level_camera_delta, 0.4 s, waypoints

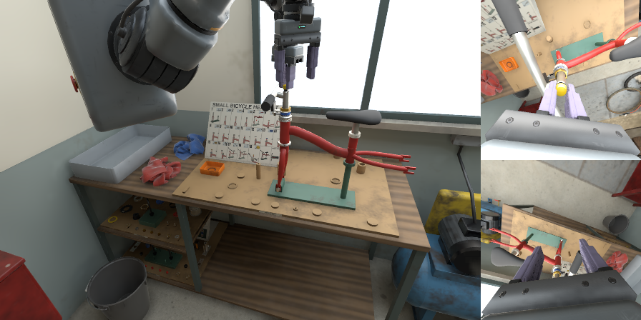R 127 150 663, 0 100 0, -98 0 -20, 70. L 144 234 899, 0 100 0, 66 0 -75, 21. Base. Camera 698, -3 50 86, 100 6 0

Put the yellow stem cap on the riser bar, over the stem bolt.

L500510500500500500480 B500500500
